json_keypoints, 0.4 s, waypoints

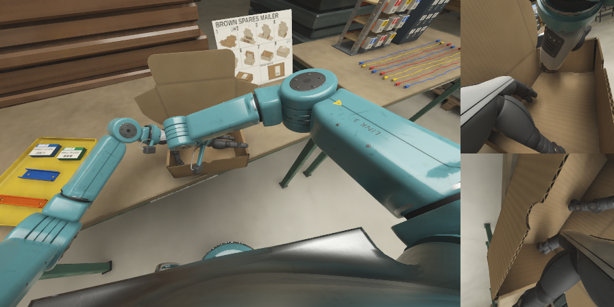R 473 -97 889, -4 -94 -34, 74 20 -65, 96, tips 15 -13 123, 22 106 124, 6 111 124. L 500 69 838, -25 -33 -91, -69 72 -7, 96, tips 19 9 122, 21 -106 124, 4 -106 126. Base. Head -10 56. Camera 151 -12 1310, 55 -10 -83, -18 -98 0
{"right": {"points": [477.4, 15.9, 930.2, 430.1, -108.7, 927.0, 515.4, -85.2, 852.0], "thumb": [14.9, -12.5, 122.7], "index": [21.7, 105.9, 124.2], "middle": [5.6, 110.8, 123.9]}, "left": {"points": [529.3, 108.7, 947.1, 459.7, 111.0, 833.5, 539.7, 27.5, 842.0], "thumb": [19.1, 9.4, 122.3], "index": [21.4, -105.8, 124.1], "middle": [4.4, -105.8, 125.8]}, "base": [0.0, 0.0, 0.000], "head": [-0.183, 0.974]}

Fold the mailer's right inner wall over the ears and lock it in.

{"right": {"points": [482.0, -1.0, 928.8, 432.7, -124.0, 927.6, 515.5, -105.2, 854.1], "index": [21.6, 105.8, 124.3], "middle": [3.4, 104.6, 126.7]}, "left": {"points": [527.9, 118.8, 931.1, 461.1, 117.5, 818.7, 533.4, 42.9, 824.7], "thumb": [10.2, 6.8, 122.5], "index": [21.3, -106.1, 124.6], "middle": [1.2, -94.8, 127.2]}}
